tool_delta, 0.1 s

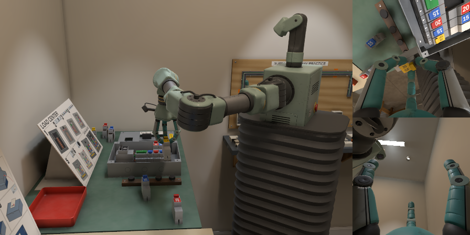R 438 259 1512, -8 -99 -13, -51 -7 85, 142, tips 0 -82 147, 71 41 147, -71 41 147. L -37 424 1123, 0 100 7, -15 -7 99, 22, tips 0 18 145, 17 -10 146, -17 -10 146. Base. Camera 604, 0 29 96, 100 -1 0

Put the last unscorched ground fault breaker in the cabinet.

R501499500500500500500t500500500i500500500m500500500 L526580505495500504485t500489495i482509491m518508491 B500500500
